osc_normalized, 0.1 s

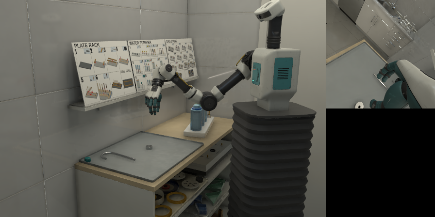R 560 -177 234, 1 1 -100, 49 87 2, 49, tips 15 15 124, 24 79 126, 6 79 126, -10 40 66, -22 39 59. Base. Camera 781 1478 654, -15 -96 -24, -99 16 0

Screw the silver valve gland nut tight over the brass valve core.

[0.002, 0.006, -0.123, -0.007, -0.007, 0.022, -0.03, 0.000, 0.000, 0.000, 0.000, 0.000, 0.000, 0.000, 0.000, 0.000, 0.000, 0.000, 0.000, 0.000, 0.000, 0.000, 0.000, 0.000, 0.000]
